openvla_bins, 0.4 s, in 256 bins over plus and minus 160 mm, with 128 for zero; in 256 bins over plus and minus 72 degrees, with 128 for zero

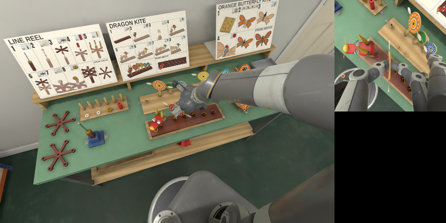R 49 -30 720, -37 16 91, 54 -76 36, 0, tips 0 -14 175, 30 98 176, 0 9 176, -30 95 176. Base. Head 40 59. Camera 782, 0 -51 -86

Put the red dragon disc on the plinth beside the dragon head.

128 132 135 128 128 128 0 128 128 128 128 128 128 128 128 128 128 128 128 128 128 128 128 128
